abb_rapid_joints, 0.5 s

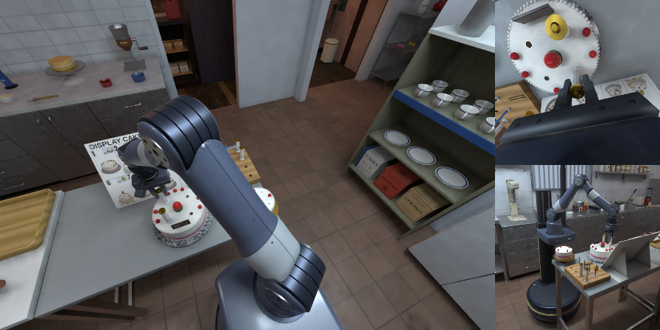R joints -33 47 74 0 58 32, 493 285 157, 0 0 -100, -1 100 0, 22. Torso joints 537. Base. Camera 13 126 779, 60 -24 -76, -37 -93 0
MoveAbsJ [-33.2,47.1,74.5,0.3,58.3,32.3], vmax, fine, tool0;
g_MoveTo 22.3;
Set_torso [537.4];
Set_base [0.0,0.0,0.0];

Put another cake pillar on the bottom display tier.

MoveAbsJ [-33.3,47.9,74.5,0.2,57.5,32.5], vmax, fine, tool0;
g_MoveTo 35.3;
Set_base [0.0,0.1,0.0];
